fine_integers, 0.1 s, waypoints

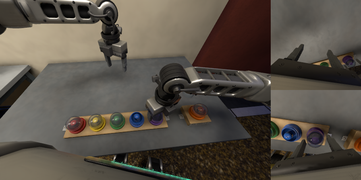R 297 -52 62, 0 0 -100, 61 -79 0, 70. L 470 170 157, 0 0 -100, -30 -95 1, 80. Base. Head 10 51. Camera 115 13 430, 62 11 -77, 18 -98 0
29697,-5169,6214,29738,10067,11,6961,46962,16982,15662,31009,-4715,-28,8026,0,0,0,1760,8845

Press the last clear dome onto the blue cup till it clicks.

33351,-8582,10214,29732,10068,-58,7361,46861,16971,15708,31010,-4716,-29,8026,0,1,-1,1734,8834
